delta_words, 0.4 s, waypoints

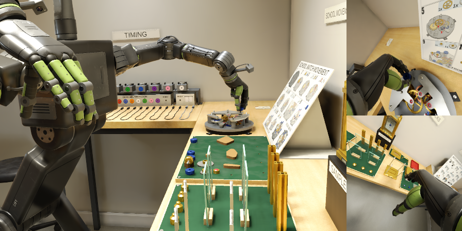R -178 90 471, 0 100 0, 93 0 -36, 96, tips 15 -12 123, 21 106 124, 4 106 125, -13 107 122, -28 104 102. L 271 270 1341, 0 100 0, -64 0 -77, 17, tips 15 -28 125, 24 -59 126, 6 -59 126, -10 -43 56, -22 -42 51. Base. Camera 344, -1 21 98, 100 5 0

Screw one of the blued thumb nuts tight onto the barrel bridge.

R right 0 L up 1 away 1 tipaway 0 close 15t502490498i499508497m500502499r500500500l501500501 B500500500
